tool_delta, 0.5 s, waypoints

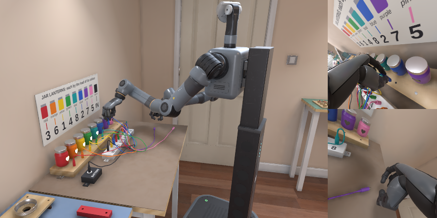R -41 559 1461, 0 100 0, -73 0 69, 8, tips 17 29 108, 25 63 109, 6 44 75, -13 40 67. L -319 493 1297, -4 100 -2, 73 4 68, 0, tips 25 -44 121, 25 -62 123, 6 -35 75, -12 -33 68. Base. Camera 617, 0 31 95, 100 -1 0

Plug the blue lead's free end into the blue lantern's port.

R500500500t500499500i500501500m500500499r500500500 L503494526501499499500t501490496i499507498m500500500r500500500 B500500500
